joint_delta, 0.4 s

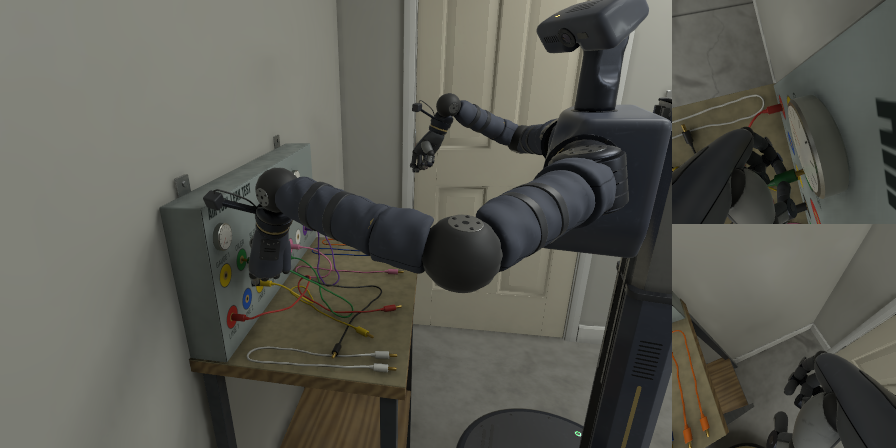R joints 55 70 -35 119 79 -96 91, 466 -303 1050, -8 52 -85, 70 -58 -42, 11, tips 17 28 106, 17 66 108, 6 43 74, -10 40 66, -22 39 60. L joints 77 64 -70 82 90 -72 141, 640 377 1015, 60 -65 -47, 15 -48 86, 0, tips 17 -36 105, 19 -57 108, 6 -45 63, -10 -43 55, -22 -42 51. Torso joints 682. Base. Camera 171 988 1369, 40 -85 -35, -91 -41 -5

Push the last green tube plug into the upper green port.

R500499499499499499500499t500500500i500500500m500500500l500500500 L501501501498495505501499t504474482i506526478m500500500r500500500l500500500 B500500500
